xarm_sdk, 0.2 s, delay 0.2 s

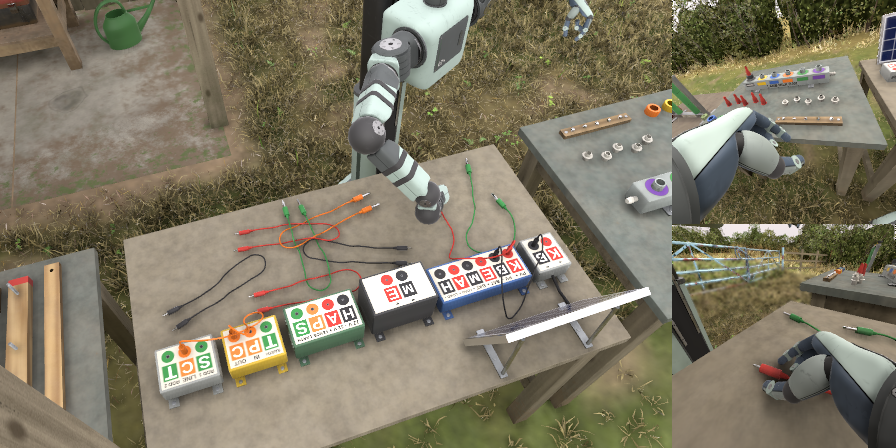R 295 -273 16, -66 27 -70, 38 93 0, 18, tips 13 18 105, 13 60 105, 6 37 63, -8 34 55. L 346 374 252, 6 -54 -84, -99 -12 0, 14, tips 13 -20 104, 13 -58 105, 6 -37 62, -9 -34 55. Base. Camera 761 -1199 1238, -39 43 -81, 74 67 0
right.set_servo_cartesian([294.8, -273.3, 16.2, 179.7, -45.2, 157.9])
right.set_gripper_position(185)
right.move_thumb(12.7, 18.5, 104.6)
right.move_index(13.1, 60.3, 105.3)
right.move_middle(5.6, 37.0, 62.7)
right.move_ring(-8.4, 33.6, 55.1)
left.set_servo_cartesian([345.7, 374.3, 251.8, 179.7, -32.9, -82.7])
left.set_gripper_position(152)
left.move_thumb(12.7, -20.5, 104.4)
left.move_index(13.1, -58.3, 105.4)
left.move_middle(5.5, -36.8, 62.1)
left.move_ring(-8.6, -33.7, 55.1)
base.move(0.0, 0.0, 0.0)

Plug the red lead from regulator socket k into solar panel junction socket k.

right.set_servo_cartesian([293.2, -273.0, 10.3, 179.7, -45.1, 157.9])
right.set_gripper_position(188)
right.move_thumb(12.8, 17.9, 104.6)
right.move_index(13.1, 60.4, 105.3)
right.move_middle(5.6, 37.0, 62.8)
right.move_ring(-8.5, 33.8, 55.1)
left.set_servo_cartesian([345.8, 374.2, 251.8, 179.8, -33.0, -82.7])
left.set_gripper_position(147)
left.move_thumb(12.7, -20.6, 104.4)
left.move_index(13.0, -58.1, 105.4)
left.move_middle(4.7, -36.7, 61.8)
left.move_ring(-8.7, -33.7, 55.2)
